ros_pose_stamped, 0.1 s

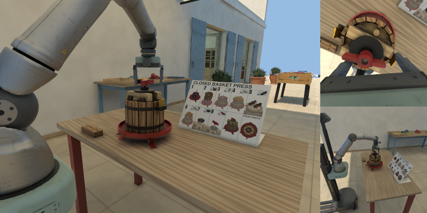R 590 121 272, 0 0 -100, 55 -83 0, 110. Base. Camera -26 -483 361, 74 63 -23, 65 -76 1
pose: {position: {x: 0.5903, y: 0.1211, z: 0.2719}, orientation: {x: -0.958, y: -0.288, z: -0.003, w: 0.001}}
gripper: {position: 0.1098}
base: {forward: 0.0000, left: 0.0000, turn_left: 0.000}

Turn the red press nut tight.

pose: {position: {x: 0.6474, y: 0.1365, z: 0.2709}, orientation: {x: -0.919, y: -0.395, z: -0.002, w: 0.001}}
gripper: {position: 0.1099}
